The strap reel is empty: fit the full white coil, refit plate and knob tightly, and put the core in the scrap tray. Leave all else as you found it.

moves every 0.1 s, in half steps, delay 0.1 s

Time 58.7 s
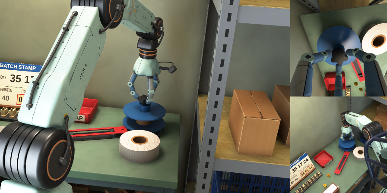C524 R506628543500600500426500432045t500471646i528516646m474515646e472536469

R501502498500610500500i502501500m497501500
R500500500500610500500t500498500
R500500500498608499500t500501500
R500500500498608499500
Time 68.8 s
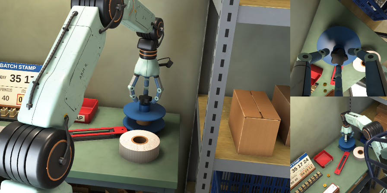C524 R506628543500600500486500401055t500465647i531518647m469518647e472536468

R500500500
hold
Rt500505500i496498500m505497500
R500500500500498500500
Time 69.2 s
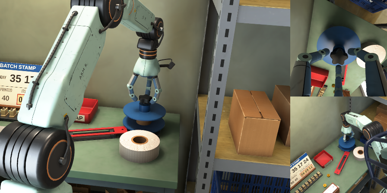C524 R506628543500600500476500403055t500465647i531518647m469518647e472536468

Rt500505500i496498500m505497500
R500500500500496500500t500505500i496497500m505497500
Rt500505500i496497500m505497500
R500500500500494500500t500501500i496498500m501500500
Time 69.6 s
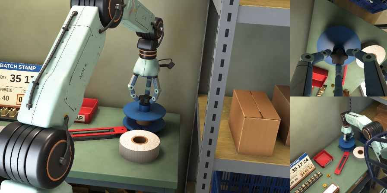C524 R506628543500600500478500403044t500471647i527515647m474515647e472536468

R500500500500484500500t500507497i492496497m509495496
R500500500500448500500t500520492i477487489m525486487
R500500500500410500500t500525488i472483483m531483481
R500498500500394500500
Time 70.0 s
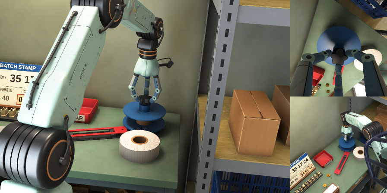C524 R506628543500600500497500400040t500473646i524515646m476513647e472536468

R500498500500392500500t500527487i470480481m533481479
R500496500500390500500t500529485i467478477m536479475
R502496501500390500500t500531482i464477473m539478471
R502496501499390502500
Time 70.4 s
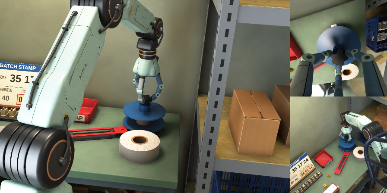C524 R506628543500600500571500430038t500474646i523515646m476513646e472536468

R502496501499390502500i465477474
R502496501502390501500t500531483
R502496501502390501500
R502496501500390500500
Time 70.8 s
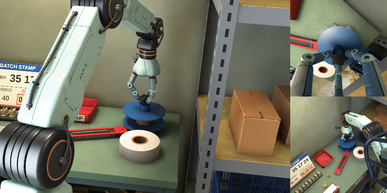C524 R506628543500600500600500505038t500474646i523514646m476514646e472536468

R502496501500392500500
R502496501502392501500
R502494501502390501500
R501494503500388500500
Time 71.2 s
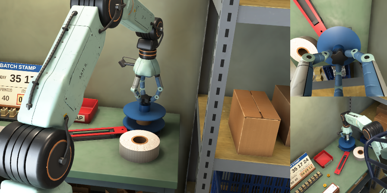C524 R506628543500600500564500577038t500474646i523514646m476514646e472536468

R501494503500392500500
R501494503500390500500
R501494503500390500500
R501494503499388502500
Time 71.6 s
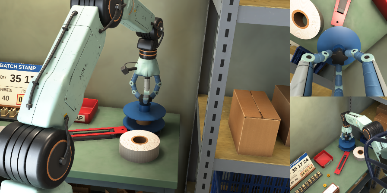C524 R506628543500600500487500599038t500473646i523513646m477514646e472536468

R499494502499390502500m538477472
R499494502502392501500
R499494502502390501500
R499494502500388500500
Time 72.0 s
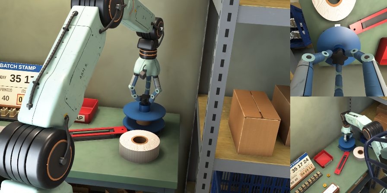C524 R507628543500600500418500557038t500473646i524513646m477514646e472536468

R499494502500390500500
R499494502500390500500m537476472
R499494502500390500500
R499494502500390500500
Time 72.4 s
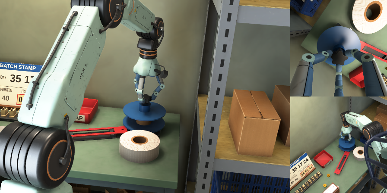C524 R507628543500600500403500477038t500474646i524513646m477514646e472536468

R500494500500396500500
R500494500500438500500
R500494500500478500500
hold
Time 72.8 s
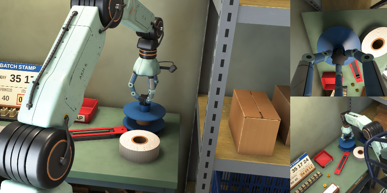C524 R507628543500600500439500421038t500474646i523513646m477514646e472536468

hold
R500494500500502500500t500524488i471483482m530480481
R500494500500504500500t500509497i489494496m511492496
R500494500500506500500t500499500i501500500m499500500
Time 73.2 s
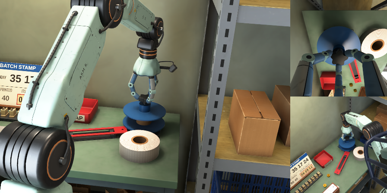C524 R507628543500600500440500420038t500473646i524514646m477514646e472536468

R500494500500514500500t500497500i502501500m498501500
R500496500500550500500t500496500i503502500m496502500
R498498499500588500500t500493500i505503500m494502500
R498502499500606500500t500495500i504503500m494502499
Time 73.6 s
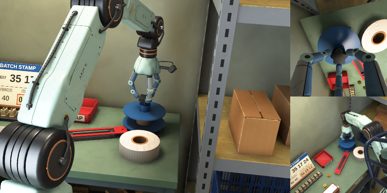C524 R507627543500600500420500439047t500469646i527515647m473517647e472536468

R500502500500610500500t500497500m497501499
R500500500498610499500m499500500
R500500500498610499500
R500502500500610500500
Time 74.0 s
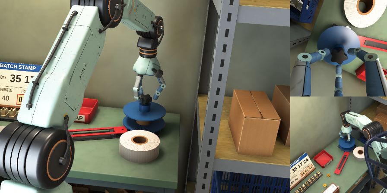C524 R506627543500600500402500518055t500465646i531518647m469518647e472536468

R500502500500610500500
R500500500500610500500
R500500500500610500500
R500500500500612500500
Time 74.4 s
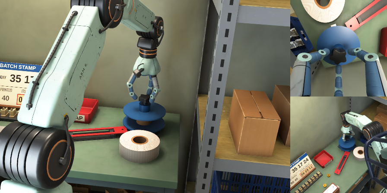C524 R506627543500600500447500585055t500465646i531518647m469518647e472536468

R500500500500610500500
R500500500498610499500
R500500500498610499500
R500502500501608498500
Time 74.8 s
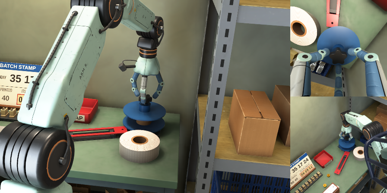C524 R506627543500600500528500596055t500465646i531518647m469518647e472536468

R500502500501608498500
R500500500500610500500
R500500500500610500500
R501500498500610500500
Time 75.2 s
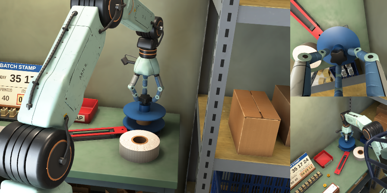C524 R506627543500600500590500544055t500465646i531518647m469518647e472536468

R500500500500610500500
R500500500501608498500
R500500500501610498500
R500500500500610500500
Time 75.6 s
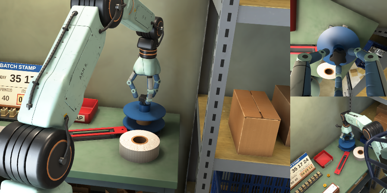C524 R506627543500600500593500463055t500465646i531518647m469518647e472536468

R500500500500610500500
R500500500500610500500
R500500500500608500500
R500500500498608499500
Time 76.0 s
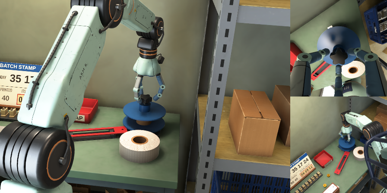C524 R506627543500600500534500406055t500465646i531518647m469518647e472536468

R500500500498602499500
R500500500500562500500
R500500500500522500500
hold
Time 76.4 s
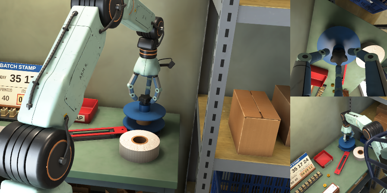C524 R506627543500600500476500403055t500465646i531518647m469518647e472536468

hold
Rt500504500i496497500m505497500
R500500500500498500500
R500500500500496500500t500504500i495498500m505497500
R500500500500496500500t500504500i495498500m505497500
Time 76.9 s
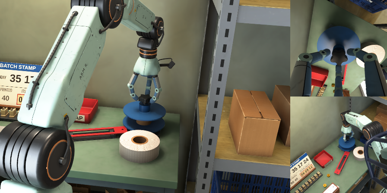C524 R506627543500600500477500403048t500468646i528516647m472516647e472536468

R500500500500494500500t500504500i495498500m505497500
R500500500500484500500t500504501i499500500m501500500
R500500500500448500500t500502500
R500500500500410500500t500511496i484490493m518491492
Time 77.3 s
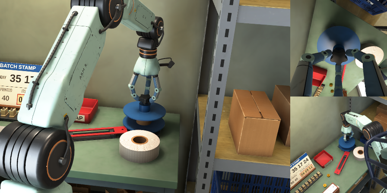C524 R506627543500600500483500401042t500472647i525515647m474514648e472536468

R500500500500392500500t500523489i470481482m533482481
R500500500502390501500t500531482i461476471m541478470
R500500500502390501500t500530483i462478472
R502498501500390500500m540479471
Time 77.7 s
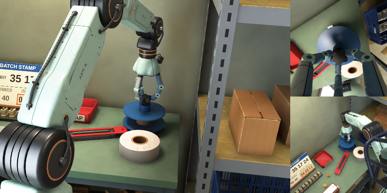C524 R506627543500600500555500416038t500474646i524514646m476512646e472536468

R502498501500390500500
R502498501500392500500
R502498501499392502500
R502498501501390503500
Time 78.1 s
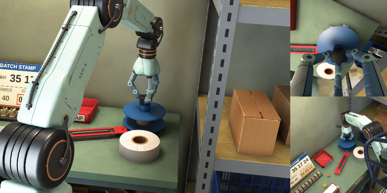C524 R506627543501600500599499484037t500475646i523514646m475512646e472536468

R502496501502392501500
R502496501500390500500i463478473m541481471
R501496503500390500500
R501496503501392503500
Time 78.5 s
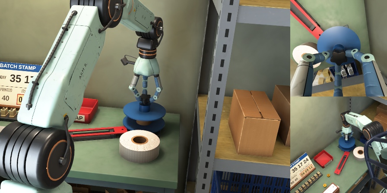C524 R506627543501600500578500563037t500474646i523514646m476512646e472536468

R501496503501392503500
R501496503500390500500
R501496503500390500500
R501496503500392500500
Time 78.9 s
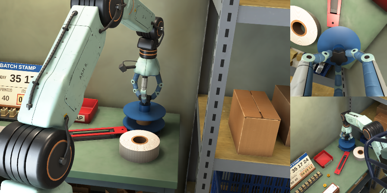C524 R506627543500600500506500600037t500474646i524513646m476512646e472536468

R499496502500390500500
R499496502499390502500
R499496502499390502500
R499496502500390500500
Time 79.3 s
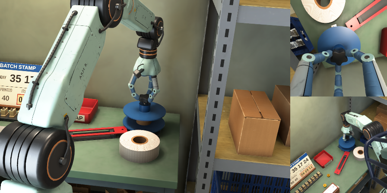C524 R507627543500600500431500572037t500474646i524513646m476513646e472536468

R499496502500390500500
R499494502500390500500
R497494501500392500500
R497494501500392500500
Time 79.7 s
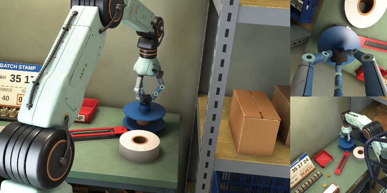C524 R507627543500600500400500497037t500474646i524513646m476513646e472536468

R498494499499390502500i461480473m540481472
R500494500500396500500
R500494500500436500500
hold
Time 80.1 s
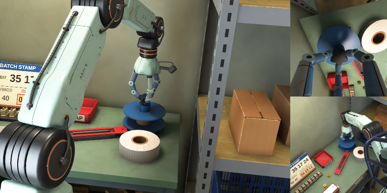C524 R507627543500600500433500425037t500475645i524514646m476513646e472536468

hold
hold
Rt500516493i478488489m523489489
R498496499500502500500t500501500i499500500m501500500
R498496499500506500500t500498500i501501500m498501500
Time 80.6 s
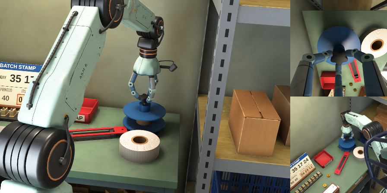C524 R506627543500600500440500420038t500475645i524514646m476513646e472536468

R499496497500514500500t500496500i503502500m497502500
R501498498501550498500t500493500i505503500m494503500
R500500500501588498500t500493500i505504500m495503500
R500502500500604500500i503502500
